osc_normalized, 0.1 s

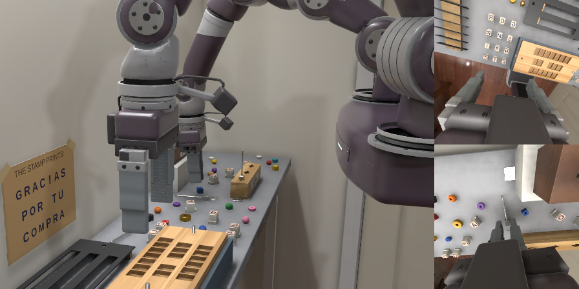R 462 -324 58, -10 0 -100, 3 -100 0, 18. L 386 282 206, 0 0 -100, 0 -100 0, 94. Base. Camera 204 843 424, 17 -96 -23, -98 -18 2

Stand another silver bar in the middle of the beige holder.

[0.005, 0.002, -0.020, 0.000, 0.000, 0.000, 0.62, 0.000, 0.000, 0.000, 0.000, 0.000, 0.000, -1.00, 0.000, 0.000, 0.000]
